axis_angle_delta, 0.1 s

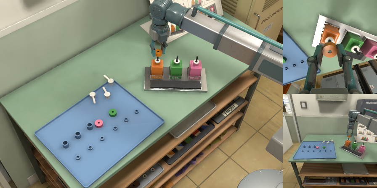R 725 193 155, 0 0 -100, -39 -92 0, 31. Base. Camera -8 992 1184, 46 -44 -77, -68 -73 1

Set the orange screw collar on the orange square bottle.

position: 0.0 0.0 -0.2; rotation: 0.03 -0.28 -0.96 0.1; gripper: 2.2
base: 0.0 0.0 0.0
